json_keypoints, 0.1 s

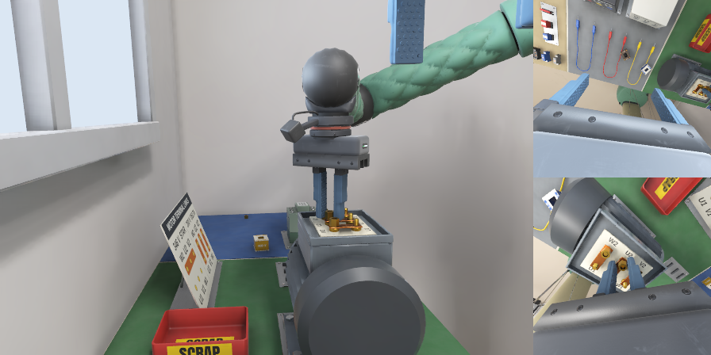R 698 -41 230, 0 0 -100, 75 -66 0, 20. L 734 350 432, 0 0 -100, 0 -100 0, 110. Base. Camera 861 558 389, -10 -98 -16, -99 11 -3
{"right": {"points": [697.6, -41.1, 350.0, 682.8, -28.1, 230.0, 712.9, -54.5, 230.1]}, "left": {"points": [734.3, 349.6, 551.7, 734.0, 284.5, 431.8, 734.1, 414.5, 431.7]}, "base": [0.0, 0.0, 0.000]}

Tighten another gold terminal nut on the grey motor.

{"right": {"points": [697.4, -41.1, 350.5, 677.9, -36.5, 230.5, 716.9, -45.9, 230.5]}, "left": {"points": [734.0, 349.9, 551.7, 733.9, 284.8, 431.8, 733.9, 414.8, 431.7]}}
